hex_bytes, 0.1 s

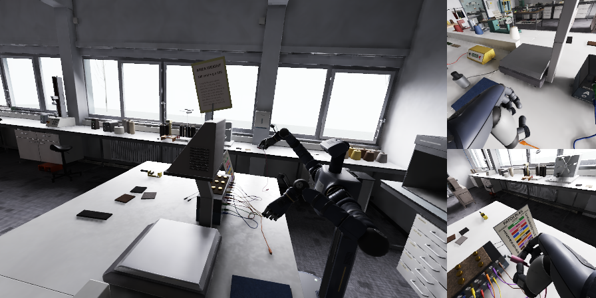R 308 345 1411, -60 73 -33, -31 17 94, 2, tips 19 34 106, 19 56 108, 7 45 63, -10 43 56, -22 42 51. L 261 540 833, -22 88 42, 77 -10 62, 7, tips 17 -31 106, 18 -63 108, 6 -43 74, -10 -40 66, -22 -39 60. Base. Camera 761, 2 25 97, 100 -7 0

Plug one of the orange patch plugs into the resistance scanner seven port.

7B07668F27D3798859FFF80080080080080D800800800800800800800800800800800800800800800800ED2800800800800800800800800800800800800800800800800800800
